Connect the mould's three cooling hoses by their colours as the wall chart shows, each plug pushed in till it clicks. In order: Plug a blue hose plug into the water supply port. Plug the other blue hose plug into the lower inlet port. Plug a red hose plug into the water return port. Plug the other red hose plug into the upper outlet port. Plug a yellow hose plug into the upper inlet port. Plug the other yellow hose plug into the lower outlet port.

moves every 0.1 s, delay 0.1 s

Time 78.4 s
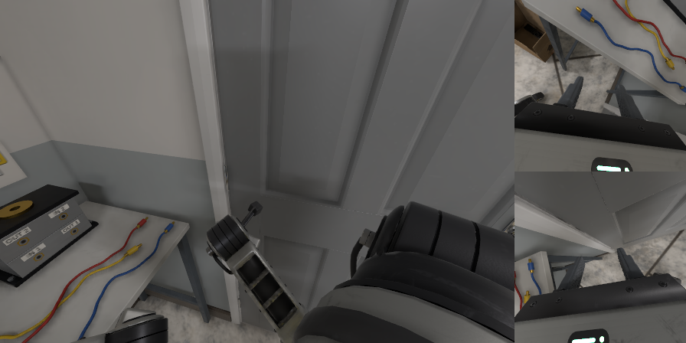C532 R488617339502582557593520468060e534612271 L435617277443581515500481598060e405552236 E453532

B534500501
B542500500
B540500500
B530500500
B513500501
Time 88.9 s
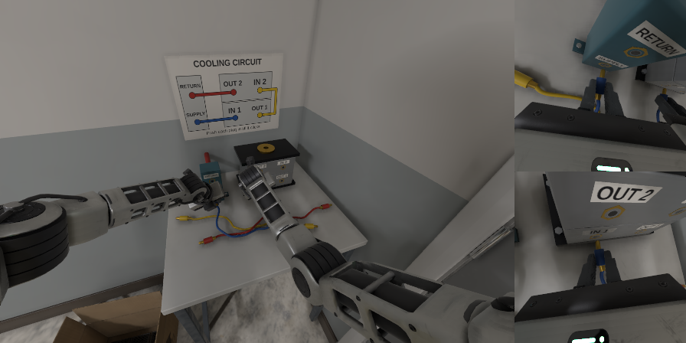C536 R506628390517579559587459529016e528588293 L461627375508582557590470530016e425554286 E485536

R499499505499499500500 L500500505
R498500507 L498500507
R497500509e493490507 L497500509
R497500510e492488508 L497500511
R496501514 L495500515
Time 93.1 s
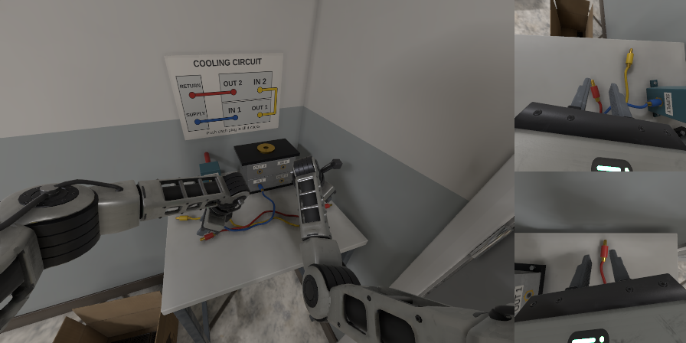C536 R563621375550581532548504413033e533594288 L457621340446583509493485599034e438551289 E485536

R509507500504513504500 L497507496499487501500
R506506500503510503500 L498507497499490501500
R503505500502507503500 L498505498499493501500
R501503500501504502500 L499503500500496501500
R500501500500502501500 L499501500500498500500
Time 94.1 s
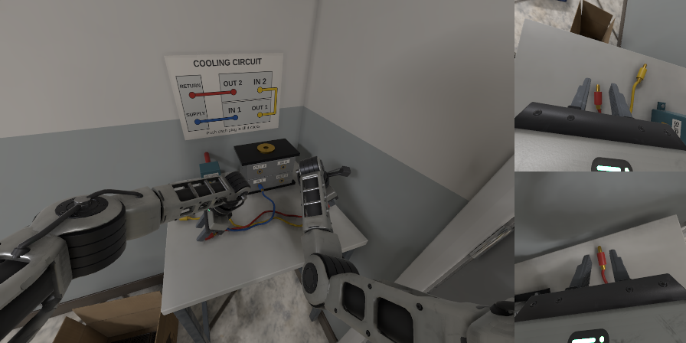C536 R566624375550583526528513405033e533592290 L455625339444582495472487595034e444555289 E485536

R499512502e505503498 L503506504504496506500
R499517503501499501500e506503498 L504514506
R499519504 L506521507500500500500
R499516503 L508520506498502497500
R500511502 L508513505498503497500
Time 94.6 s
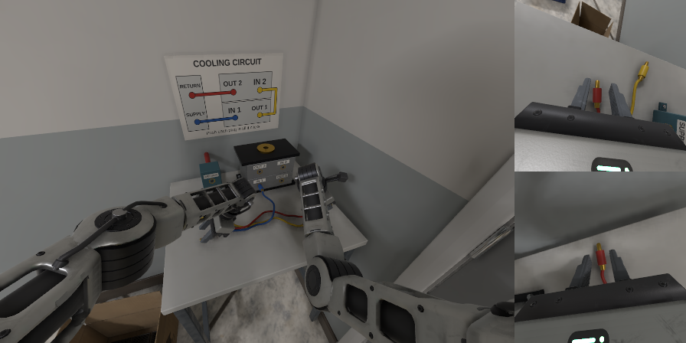C536 R566632376549583527529513405033e535593289 L457632341440580495470483594034e459561285 E485536

R500507501 L505506503499502498500
R500504500
hold
R500501500
hold
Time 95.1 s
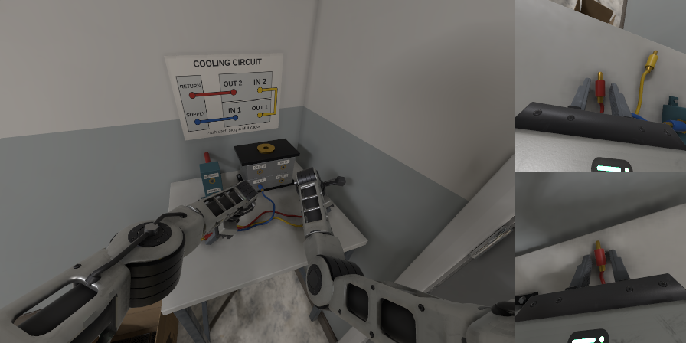C536 R566635377549583527529514405033e535593290 L459634342442581495472485595034e464562284 E485536

hold
R500501500500500500467 L500500500500500500466
hold
hold
hold
hold
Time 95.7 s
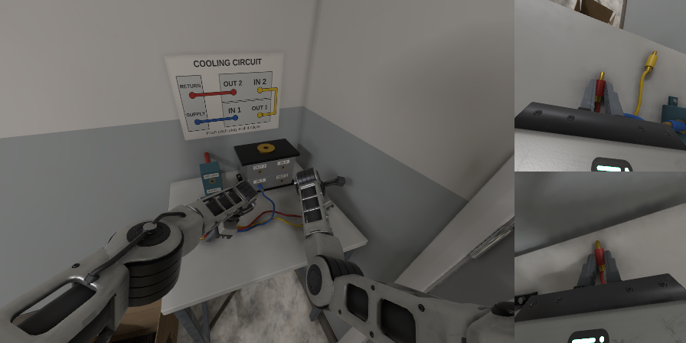C536 R566635376549583527529514405016e535593290 L459634342442581495472485595016e463562284 E485536

hold
Re504502500
Re509503500
Re512503500
R501497499 L501498500500501500500
R501489496500498499500 L502490497500502500500e475497506
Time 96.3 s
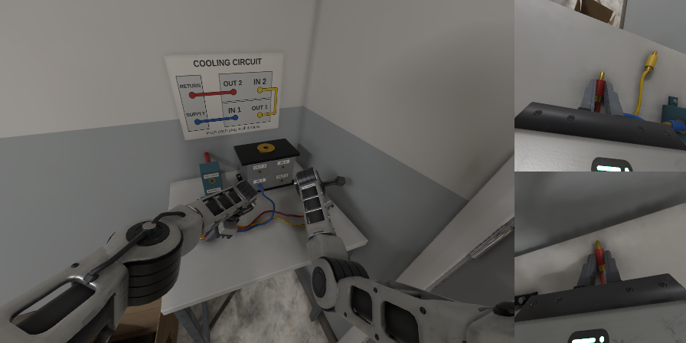C536 R566635376549583527529514405016e539594289 L459634342442581495472485595016e463562284 E485536

R502480494500497499500 L503481494500502500500
R504470490499496499500 L504470490500503500500
R506461486499496498500 L507463484500505500500
R508459479499494497500 L510462478500508499500
R509462471498491496500e505511484 L513466471500510499500
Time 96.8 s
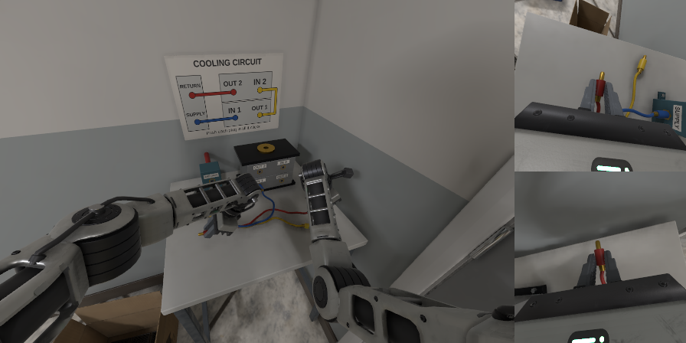C536 R568620371549582530536512408016e538597284 L462620337442582501479484597016e441554288 E485536

R510472464497487495500e501514476 L516474465500512500500
R511484459496485495500e498516468 L519483461501514500500
R506493461496484494500 L517490464501516499500
R500497468497483493500e511515467 L514494471501517499500
R492499477497483494500e519513472 L510497481501517499500
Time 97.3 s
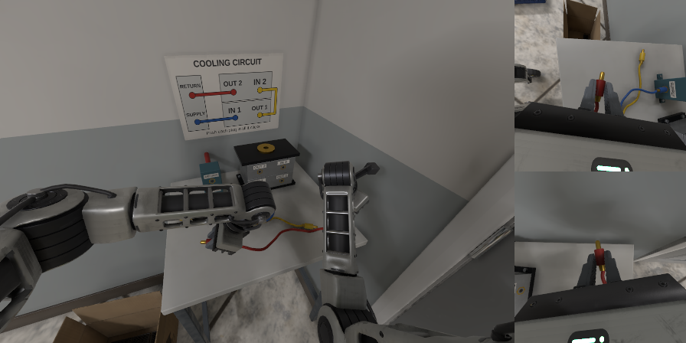C536 R572608351548579539560503420016e540606268 L471609318446582518505482598016e432551288 E485536

R486499484496484494500e519509479 L507498490501517499500
R481499489496484494500e511505484 L504498496501517499500
R478499493497483494500e506503487 L501499501501517499500
R476499497497483494500 L500499506501518499500
R474499501497483494500 L499499510501518499500
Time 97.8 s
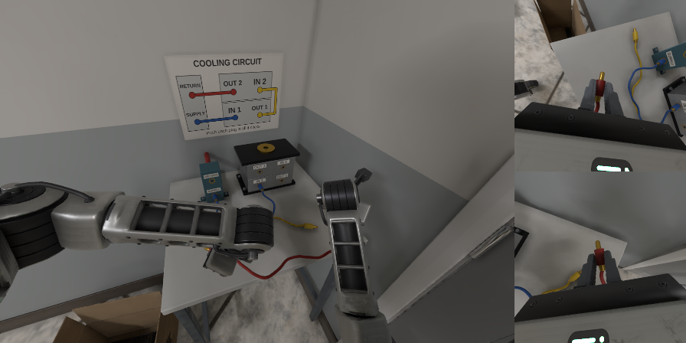C536 R562608344543576549582490444016e546609259 L473607315457582537537479591016e426547288 E485536

R472499505496483494500 L498499515502517499500
R470499508496484495500e494498503 L498498519502517499500
R469499512497484495500e493498506 L497499524502518499500
R467499515497483495500 L497499528502518498500
R466500519497483494500 L496500531501517498500
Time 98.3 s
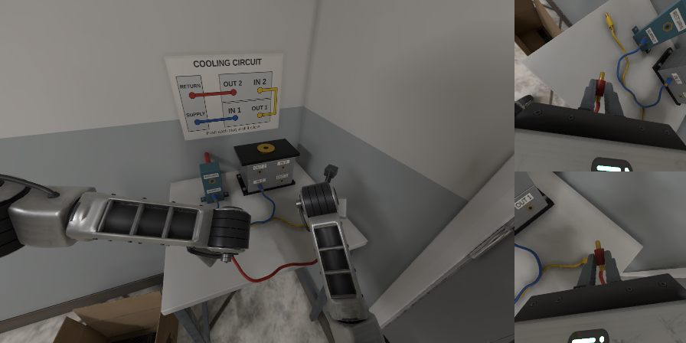C536 R546607348534575556594477473016e544608262 L472607325473581552564475572016e417543285 E485536

R465500522497483494500e489495516 L495499535502517499500e486491494
R464500525497483495500e485492518 L493500540502517499500e488492495
R463500529497483495500e478489519 L491500545502516499500e490496496
R463501534498485495500e479487523 L488501547501511499500e496499498
R465502538498487496500 L485502547501505499500e504502502
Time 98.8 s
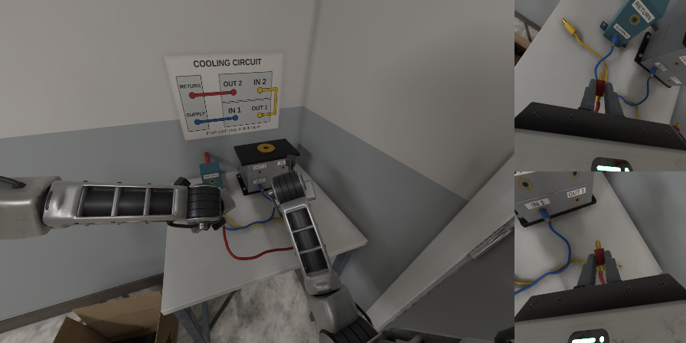C536 R526607362524575561594466505016e535603273 L468607347492580559583473549016e412540283 E485536

R470503541498490497500 L486503547501504499500
R475503544499494498500 L487504547500506499500
R477503540500495499500 L491504540501508499500
R477503531499493498500 L496503529501509499500
R480502521499492498500 L499501518501509499500
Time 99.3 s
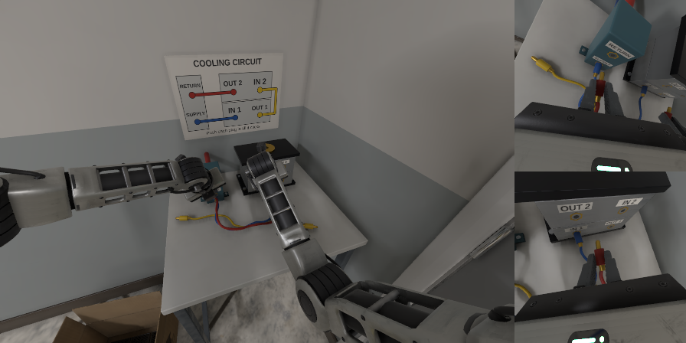C536 R511609384519576562590461521016e529591289 L461609371500580561588471538016e418543285 E485536

R486501512500494499500 L501501511501507499500
R492500506500496499500 L501501506
R497500503 L501500502500501500500
R499500501
L500500500
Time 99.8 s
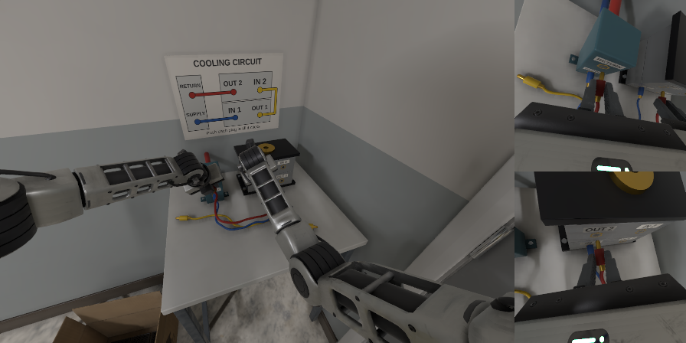C536 R505610389515576563587459529016e527588292 L461609376506579561591470530016e419544285 E485536

R500500500
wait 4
R500499502499499500500 L499500502
R500499504498498499500 L498500504
R499499506 L498500506
R498500508499500500500 L497499508
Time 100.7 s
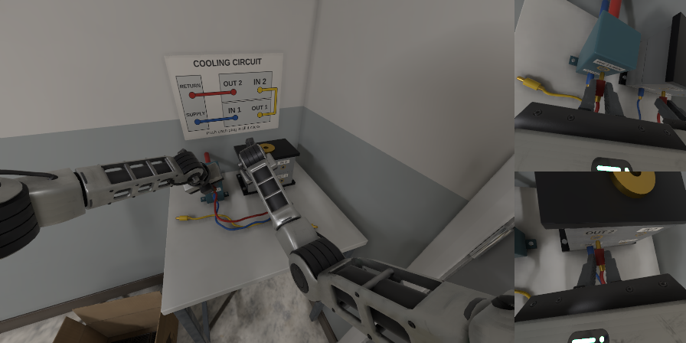C536 R505609391515577562586459531016e527586294 L461609377506579561591470530016e420545286 E485536

R497500509 L497499509
R496500510 L497500510
R496500514e493487508 L496500514
R495500518 L494501518
R496500514 L495500515
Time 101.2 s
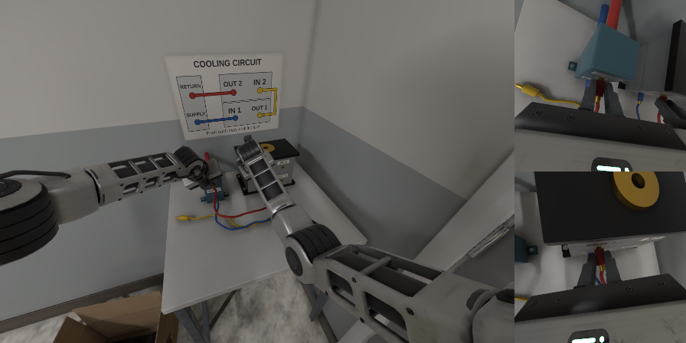C536 R504609395516579560586459531016e525581299 L459609382506580559591471530016e423546288 E485536

L496500512
R500500502 L499500502
R502500496 L502500495
R502499494 L502500494
hold
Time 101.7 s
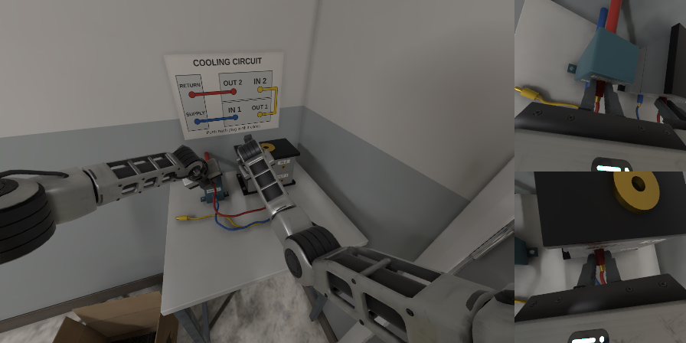C536 R504609394514577562586459531016e525582296 L459609381506579562591470530016e422546286 E485536

hold
hold
Re507501502
Re513501505
Re515501506
Re515500507
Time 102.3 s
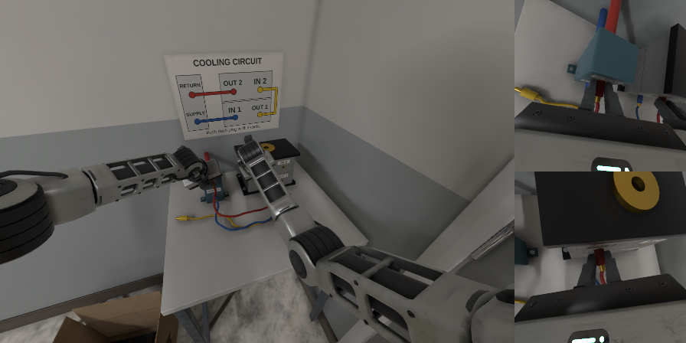C536 R504610395514577562586459531016e529582298 L459609381506578562591470530016e422546286 E485536

R501499496499501500518 L502500495499501500518
R501499498 L501500498
R499497499500502500500 L498497500499498500500
R498493497500506500500 L495493498499495500500
R499488490501510501500 L493489492500492500500
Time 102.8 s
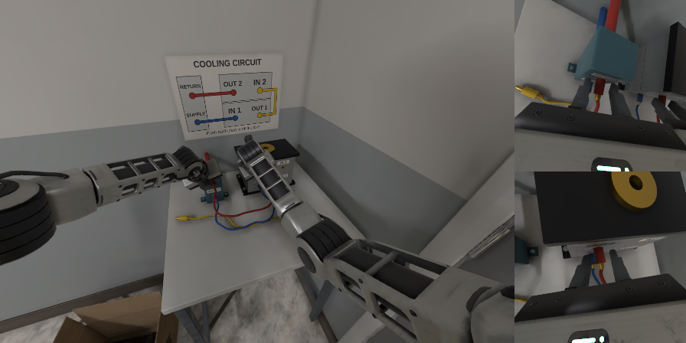C536 R504609395515578561587460530034e531581300 L459609381505579561591470530034e423546287 E485536

R502486482502514502500 L488487485500488500500e487485498
R505490476502517504500 L484489481499485501500e486484496
R508494475502517505500 L482494479498485501500e486488495
R509498474502517505500 L481498477498485501500e486492494
R511501472503517505500 L479501476498485501500e485493493
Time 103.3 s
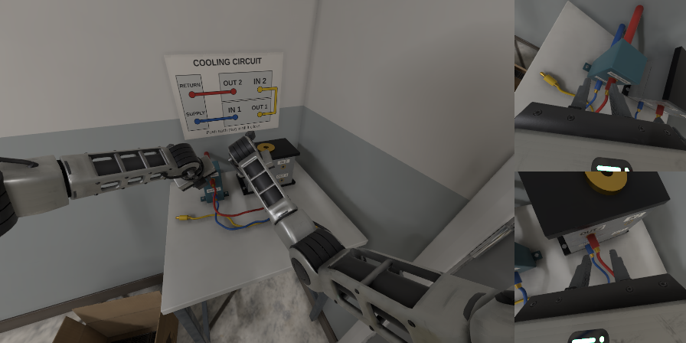C536 R506603383527577558594465502034e527586294 L451603372489580559580472553034e414538284 E485536

R512503472504516506500e502516481 L478504475498485501500
R513504473504516506500e502513480 L477506474498485501500
R512505474504516506500e500512481 L477506474498486501500
R511507474503516507500e499513482 L477508475498486501500
R510505477503516507500e498510484 L478507477498485501500
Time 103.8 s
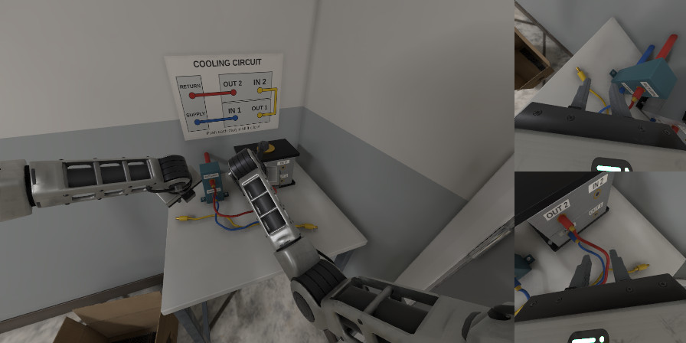C536 R512605368535577554593478470034e528595283 L439606358472581551563475574034e407536280 E485536

R510505479503517506500e497507485 L479507477498485501500
R509505481504517506500 L479508478498485501500
R507504484504516506500 L479508480498485501500
R506505485503516506500e497504491 L480508481498485501500
R504505487503516506500e502503496 L481508482498486501500
